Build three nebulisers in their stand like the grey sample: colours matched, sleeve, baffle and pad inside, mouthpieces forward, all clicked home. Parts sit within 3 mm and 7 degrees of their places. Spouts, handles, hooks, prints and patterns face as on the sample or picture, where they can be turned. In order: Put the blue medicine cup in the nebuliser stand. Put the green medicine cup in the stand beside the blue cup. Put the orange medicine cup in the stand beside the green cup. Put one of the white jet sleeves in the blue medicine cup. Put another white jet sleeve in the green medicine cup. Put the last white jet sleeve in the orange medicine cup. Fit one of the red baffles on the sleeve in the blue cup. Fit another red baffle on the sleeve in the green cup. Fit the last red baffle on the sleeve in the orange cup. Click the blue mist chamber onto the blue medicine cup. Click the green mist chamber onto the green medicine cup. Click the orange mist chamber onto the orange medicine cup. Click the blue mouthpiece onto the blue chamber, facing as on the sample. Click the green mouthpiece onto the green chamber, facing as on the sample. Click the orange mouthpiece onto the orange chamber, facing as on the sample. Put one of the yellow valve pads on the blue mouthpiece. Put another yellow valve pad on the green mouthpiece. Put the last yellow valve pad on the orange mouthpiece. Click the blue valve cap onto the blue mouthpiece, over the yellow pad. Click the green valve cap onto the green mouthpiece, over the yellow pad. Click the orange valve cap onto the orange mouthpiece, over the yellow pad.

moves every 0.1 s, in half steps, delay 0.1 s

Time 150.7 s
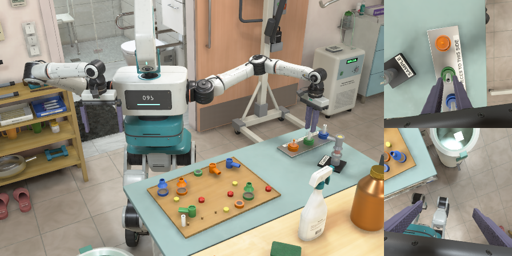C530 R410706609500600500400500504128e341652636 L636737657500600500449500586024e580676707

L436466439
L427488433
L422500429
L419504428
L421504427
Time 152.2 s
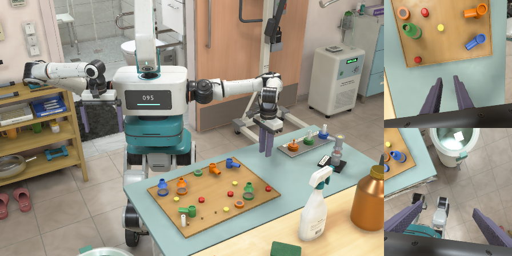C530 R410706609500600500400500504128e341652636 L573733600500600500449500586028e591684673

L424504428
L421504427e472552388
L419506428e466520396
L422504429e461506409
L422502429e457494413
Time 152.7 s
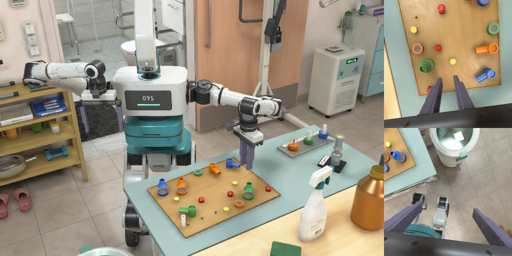C530 R410706609500600500400500504128e341652636 L551735580500600500449500586028e585699642

L420506430e456480423
L422506429e451474427
L422504429e450464432
Re499502498 L422504429e444460438
L422504429e434466437
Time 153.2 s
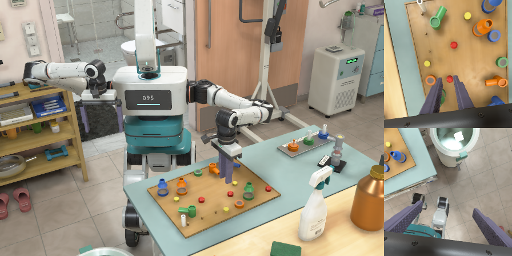C530 R410706609500600500400500504128e341652636 L528736560501600501449500586028e571694619

Re500498500 L422506429e427480440
L421506427
L421506427
L422508429
L425504429
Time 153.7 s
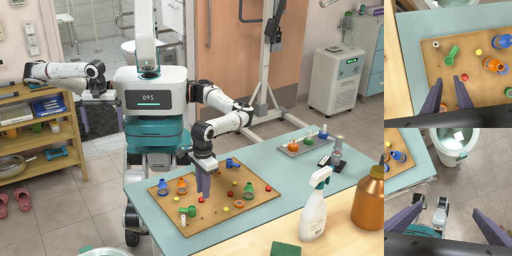C530 R410706609500600500400500504128e341652636 L506737540500600501449500586028e549688602

L432504437
L442506445
L461506461
L478504476
L491502489
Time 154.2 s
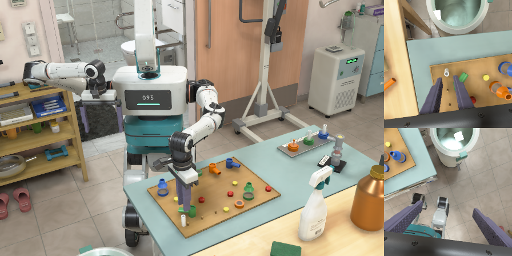C530 R410706609500600500400500504128e341652636 L491737526500600500449500586028e520684594

L498502497
hold
hold
L500516500
L500534500
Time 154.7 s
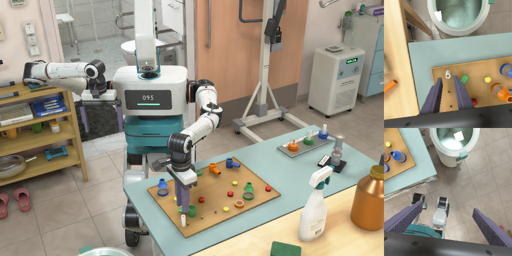C530 R410706609500600500400500504128e341652636 L490738525500600500449500586028e518684594

L500546500
L500546500
L500534500
L499522498
L500510500
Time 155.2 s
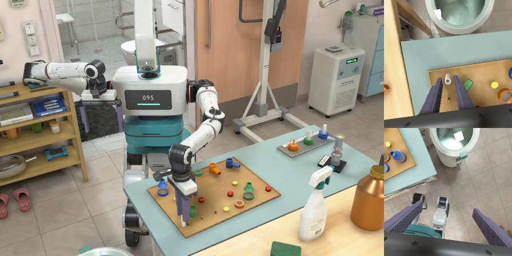C530 R410706609500600500400500504128e341652636 L490749525500600500449500586028e520689594

L500502500
hold
hold
L500500500500500500482
hold
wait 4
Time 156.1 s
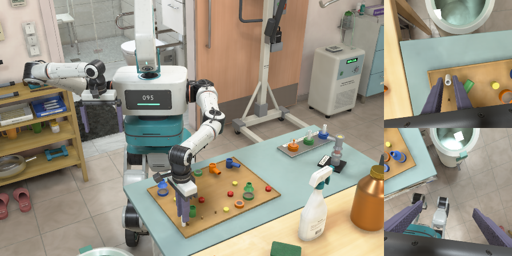C530 R410706609500600500400500504128e341652636 L490750525500600500449500586014e520690594

hold
L500500500500500500496
L500500500500500500505
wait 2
L500480500
L502460503
L516440518
L537432536
